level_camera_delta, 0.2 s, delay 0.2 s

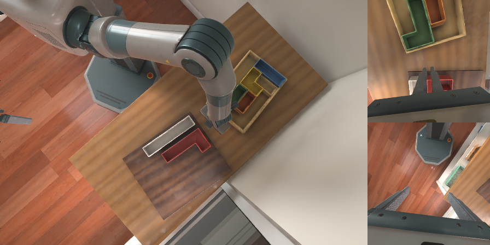R -645 833 104, 0 100 0, 92 0 -40, 128. L 134 1024 92, 1 100 0, 67 0 -74, 13. Base. Camera 1128, 1 100 9, 100 -1 0

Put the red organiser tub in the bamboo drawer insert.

R500500500500500500500 L409515419500511501500 B500500500
